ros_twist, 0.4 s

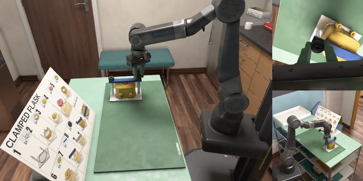R 522 -22 126, 0 0 -100, 71 70 0, 29. Base. Camera 353 864 652, 17 -81 -56, -98 -19 -2

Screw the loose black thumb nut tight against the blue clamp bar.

twist: {linear: {x: 0.001, y: 0.001, z: 0.000}, angular: {x: 0.00, y: 0.00, z: -2.22}}
gripper: {position: 0.000}
cmd_vel: {linear: {x: 0.000, y: 0.000}, angular: {z: 0.000}}
